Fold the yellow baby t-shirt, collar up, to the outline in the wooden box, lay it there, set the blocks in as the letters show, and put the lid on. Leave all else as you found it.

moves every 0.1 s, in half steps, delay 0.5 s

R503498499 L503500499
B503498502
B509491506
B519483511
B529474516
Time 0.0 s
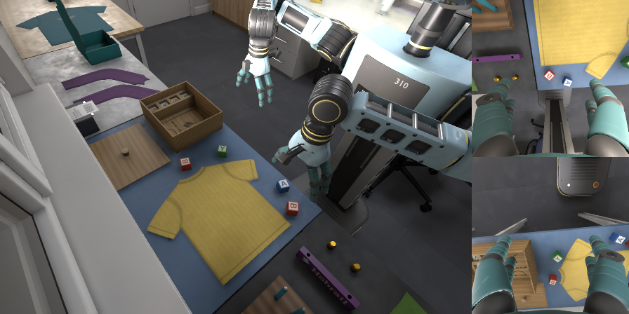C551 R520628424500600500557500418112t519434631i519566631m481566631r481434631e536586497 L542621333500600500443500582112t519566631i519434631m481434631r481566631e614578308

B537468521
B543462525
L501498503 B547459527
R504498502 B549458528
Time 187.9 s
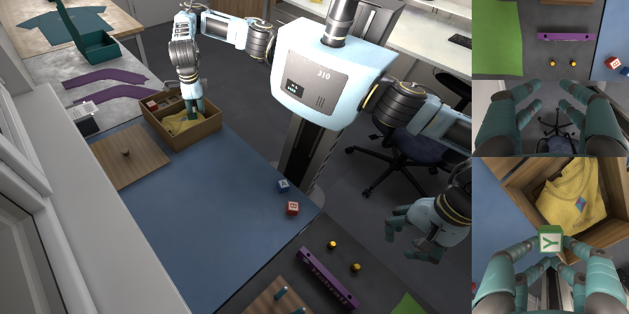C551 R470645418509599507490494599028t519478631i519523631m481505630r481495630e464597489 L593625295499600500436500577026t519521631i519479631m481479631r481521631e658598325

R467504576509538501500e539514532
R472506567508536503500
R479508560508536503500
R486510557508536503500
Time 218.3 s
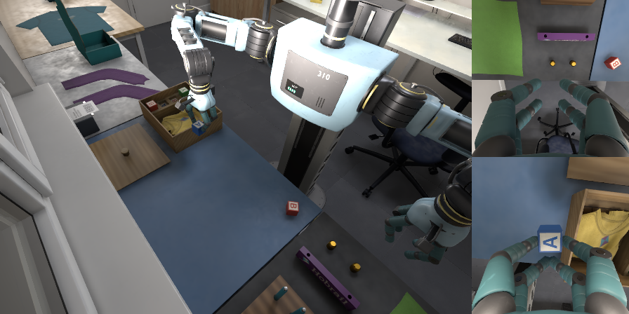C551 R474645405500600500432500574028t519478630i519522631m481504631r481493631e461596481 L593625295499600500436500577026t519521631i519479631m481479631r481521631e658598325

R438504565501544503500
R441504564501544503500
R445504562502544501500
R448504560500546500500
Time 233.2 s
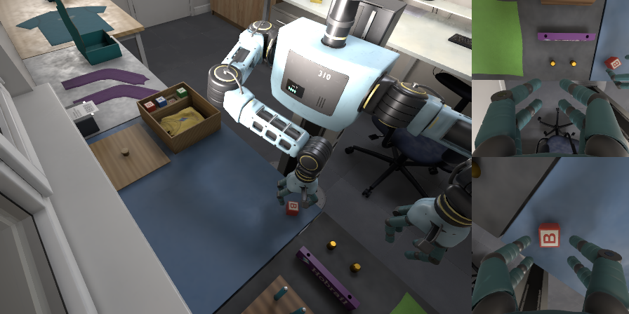C551 R552670343500600501401500513056t519464631i519536631m481535631r481464631e496603394 L593625295499600500436500577026t519521631i519479631m481479631r481521631e658598325

hold
hold
hold
Rt500512500i500488500m500488500r500512500
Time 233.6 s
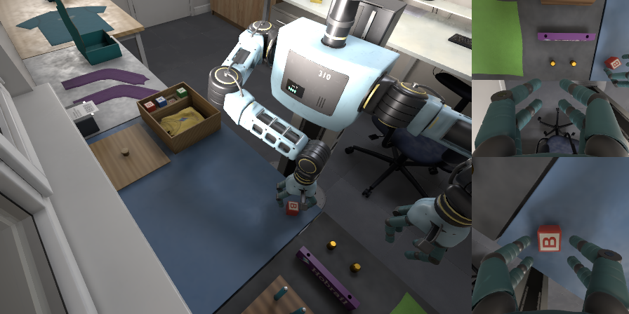C551 R552672343500600501401500513056t519464631i519536631m481535631r481464631e496604394 L593625295499600500436500577026t519521631i519479631m481479631r481521631e658598325

hold
Rt500512500i500488500m500488500r500512500
Rt500503499i500496499m500495499r500505499
Rt500508498i500488497m500488497r500512497
Rt500513495i500480493m500481493r500519493
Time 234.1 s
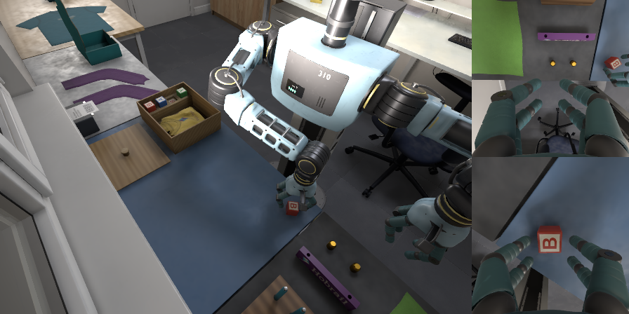C551 R552673343500600501401500513055t519464631i519536631m481535631r481464631e496604394 L593625295499600500436500577026t519521631i519479631m481479631r481521631e658598325

Rt500516495i500477492m500478492r500522492
Rm500485494r500515494
Rt500514496i500479493m500494498r500506498
Rt500511497i500483495m500500501r500500501
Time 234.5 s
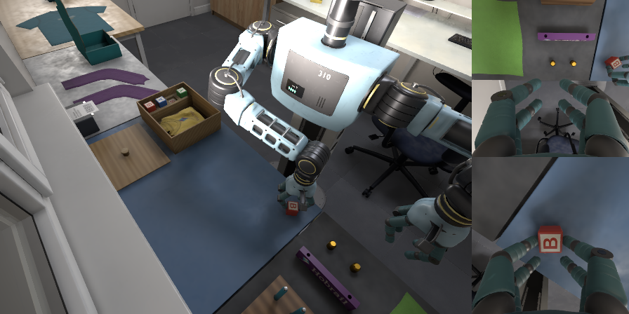C551 R552673343500600501401500513031t519476631i519524631m481522631r481478631e496604394 L593625295499600500436500577026t519521631i519479631m481479631r481521631e658598325

Rt500509498i500486496m500503502r500497502
Rt500507499i500488497m500505502r500495502
Rt500505499i500491498m500507502r500493502
Rt500504499i500493498m500508502r500492502
Rt500503499i500495499m500508502r500492502
R501496503
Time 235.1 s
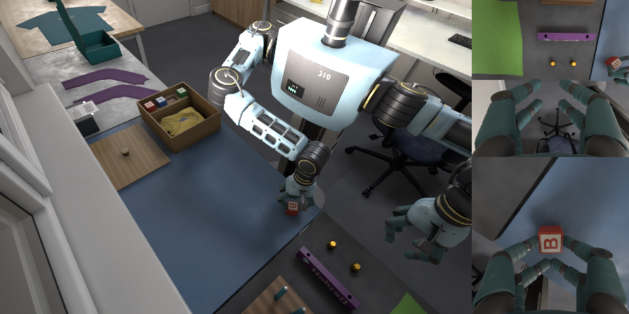C551 R552673343500600501401500513029t519478630i519523631m481507626r481493626e496604394 L593625295499600500436500577026t519521631i519479631m481479631r481521631e658598325

R501494503t500506499i500491498m500499500r500501500
R501492503t500509498i500486496m500493498r500507498
R498490503t500511497i500483495m500490497r500510497
R498486503t500509497i500484495m500493498r500507498
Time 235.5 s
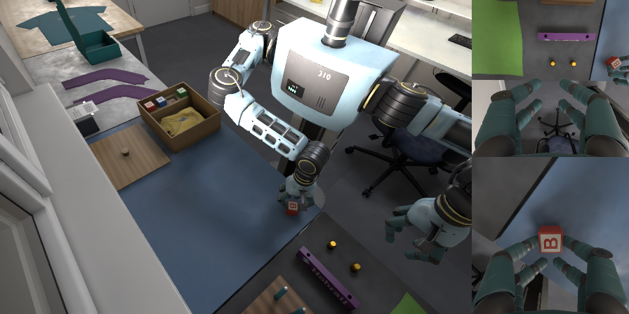C551 R552673343500600501401500513030t519478631i519524631m481513628r481487628e496604394 L593625295499600500436500577026t519521631i519479631m481479631r481521631e658598325

R498484503t500507498i500487497m500499500r500501500
R498480503500502500500t500505499i500490498m500505502r500495502
R498480503500506500500t500504499i500493498m500507502r500493502
R495478504499510502500t500503499i500494498m500507502r500493502
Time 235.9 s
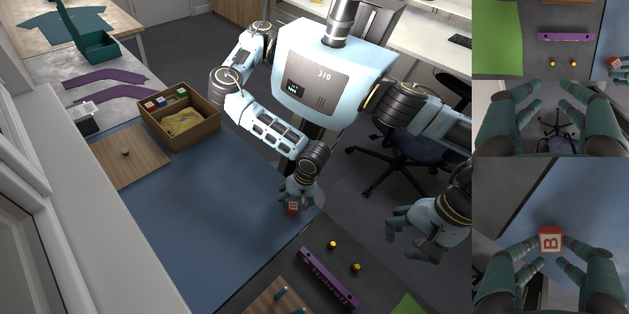C551 R552672343500600501401500513029t519478631i519524631m481513629r481486628e496604394 L593625295499600500436500577026t519521631i519479631m481479631r481521631e658598325

R493478507499512502500t500502500i500495499m500506502r500494502
R490478508500514500500
R489480510500514500500t500505499i500491498m500498500r500502500
R490482508500514500500m500496499r500503499
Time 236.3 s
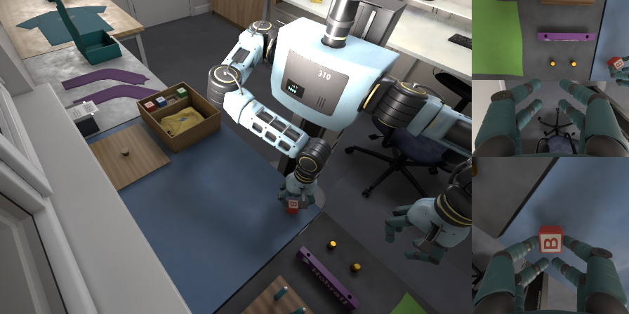C551 R551670343500600501401500513029t519478631i519524631m481510628r481489628e495603394 L593625295499600500436500577026t519521631i519479631m481479631r481521631e658598325

R493486507500510500500t500507499i500490498r500504499
Rt500506499i500492498m500499500r500501500
Rt500504499i500493498m500502500r500498500
R498498503i500494499m500503501r500497501
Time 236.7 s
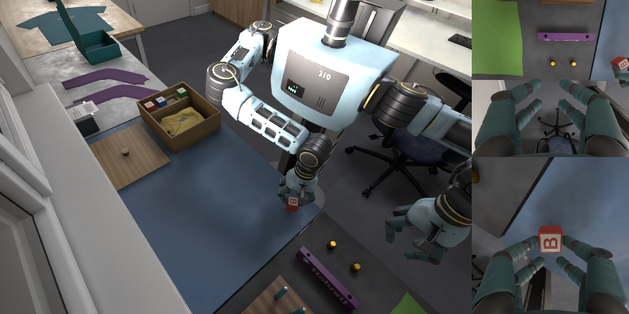C551 R550666344500600500402500521031t519477631i519524631m481518630r481482630e493601395 L593625295499600500436500577026t519521631i519479631m481479631r481521631e658598325

Rt500503499i500495499m500504501r500496501
Ri500496499
R501498503
R500498504500502500500t500502499i500496499m500502500r500498500
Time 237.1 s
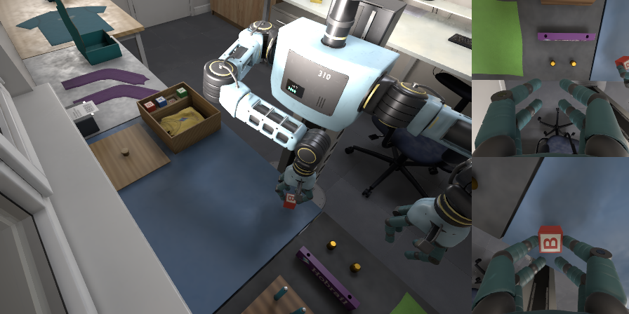C551 R549664344500600500403500526030t519478632i519523631m481514629r481485629e492600395 L593625295499600500436500577026t519521631i519479631m481479631r481521631e658598325

R495496508500506500500t500503499i500495499m500501500r500499500
R488494511498512499500i500494499m500499500r500501500
R484492514498516499500t500506499i500490498m500495499r500505499
R480492516500520500500t500508498i500487496m500493498r500508498
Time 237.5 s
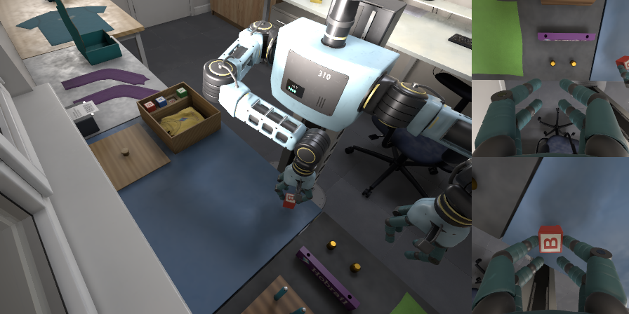C551 R549664345500600500403500526031t519477631i519524631m481518630r481481630e492600395 L593625295499600500436500577026t519521631i519479631m481479631r481521631e658598325

R481492519500524500500i500488496r500506498
R477492521500528500500t500506498i500491497m500499499r500501499
R475490522500532500500t500505499i500493498m500502501r500497501
R471488524500532500500t500504499i500494498m500504501r500496501
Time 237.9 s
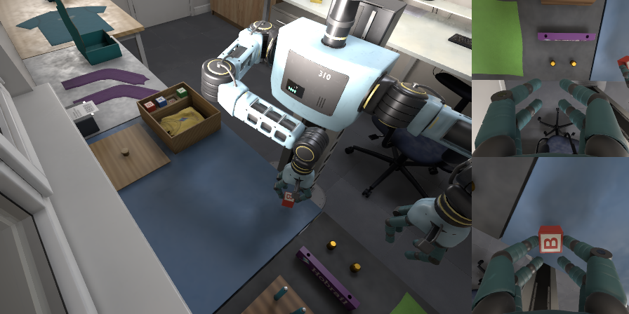C551 R547663346500600500405500531030t519477631i519524632m481518630r481482630e490600396 L593625295499600500436500577026t519521631i519479631m481479631r481521631e658598325

R469488528502532501500t500503500i500494499m500504502r500496502
R466488531502532501500i500495499m500504501r500496501
R463488533502532501500r500498501
R458486537500532500500t500503499r500498500
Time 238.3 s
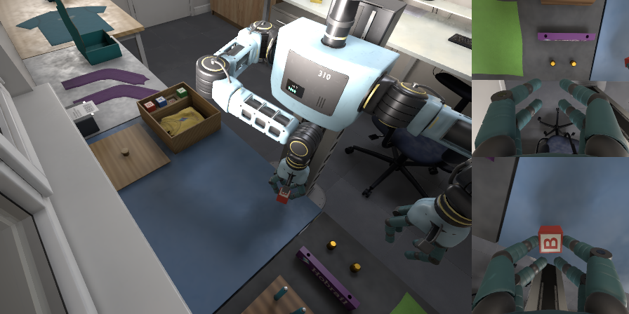C551 R544662348500600500410500544030t519478631i519524631m481513629r481487629e487599398 L593625295499600500436500577026t519521631i519479631m481479631r481521631e658598325

R454484540500532500500i500496499
R452484543500530500500t500502499m500501500
R449482544502530501500
R445482546502532501500t500504499i500492498m500498499r500502499
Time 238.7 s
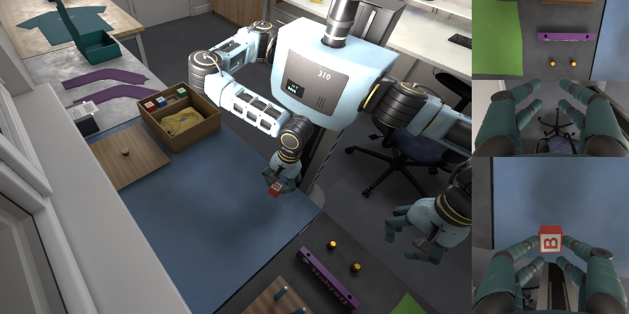C551 R538660353500600500421500562030t519477632i519524631m481518630r481482630e481597403 L593625295499600500436500577026t519521631i519479631m481479631r481521631e658598325

R441480548502532501500t500506498i500489497m500495498r500505498
R436480554500532500500t500508498i500488497m500493498r500507498
R430478560500532500500i500488497
R422476564500532500500
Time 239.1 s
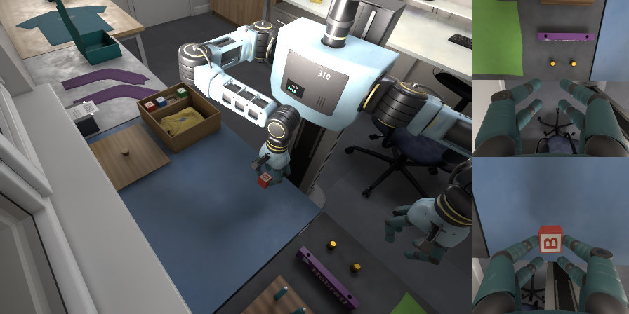C551 R531658359500600500433500574031t519477631i519524631m481519631r481481630e475596409 L593625295499600500436499577026t519521631i519479631m481479631r481521631e658598325

R417474568502530501500t500506498i500490497m500499500r500500501
R412474572503530499500t500505499i500492498m500502501r500497501
R410474576503532499500t500504499i500493498m500504501r500496501
R408476579502532501500t500503500i500494499m500505501r500496501
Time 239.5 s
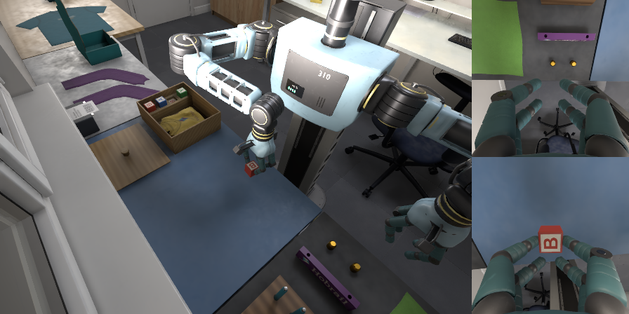C551 R521655367500600500448500585029t519478631i519523631m481514629r481486629e467594419 L593625295499600500436499577026t519521631i519479631m481479631r481521631e658598325

R409478582502532501500i500495499r500496501
R410482583502530501500i500494499r500498501
R411484586502530501500t500504499
R413486587502532501500
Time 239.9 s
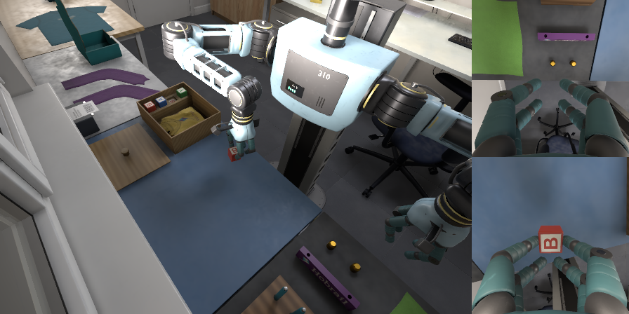C551 R505650380501600500466501594030t519478631i519524631m481514629r481485629e458593441 L593625295499600500436499577026t519521631i519479631m481479631r481521631e658598325

R413488590502532501500t500503499i500495499r500499500
R416490589502532501500m500501501
R418494590502530501500
R422496588502532501500i500494498
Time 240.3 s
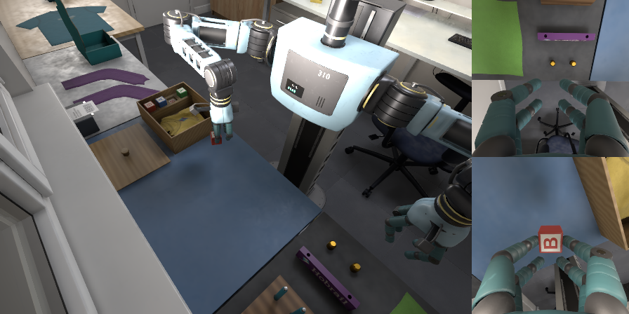C551 R490647394501600500484501599030t519477632i519524631m481517630r481482630e456594463 L593625295499600500436499577026t519521631i519479631m481479631r481521631e658598325

R426498588502532501500t500504499i500493498m500499499r500501499
R430500589502532501500m500498499
R432502590502530501500t500505499r500502500
R436504587502530501500t500506499i500491498m500498500r500503500
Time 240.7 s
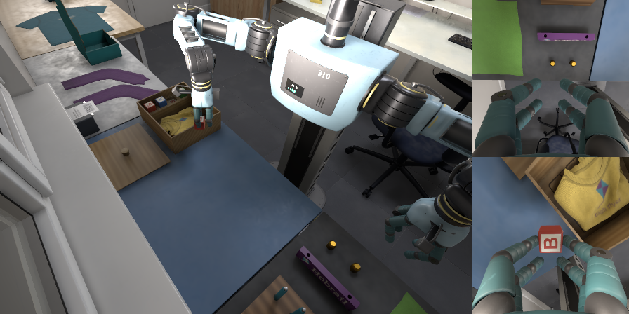C551 R475645408501600499503501600031t519477631i519524631m481518630r481481630e462596484 L593625295499600500436499577026t519521631i519479631m481479631r481521631e658598325

R441504583502532501500m500497500
R447504578502532501500m500498500e545516545 Le498498499
R450506572502532501500t500504499i500493498m500501500r500499500
R456506567502532501500t500503499i500494499r500497501
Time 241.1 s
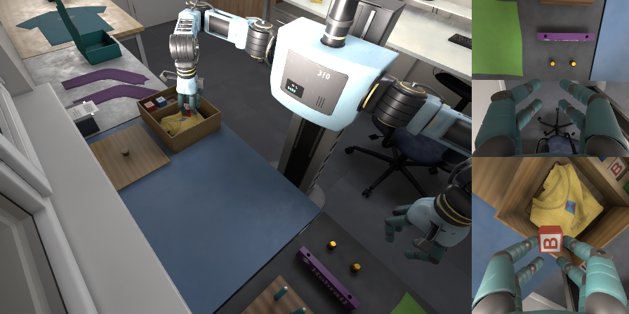C551 R464645421501600499520500598030t519477631i519524631m481517630r481482630e469598496 L593625295499600500436500577026t519521631i519479631m481479631r481521631e658598325

R461508563502532501500i500495499m500503501
R466510559502532501500t500503499m500503501r500497501
R471512555502530501500i500496499
R474512550502530501500t500502499m500502500r500498500
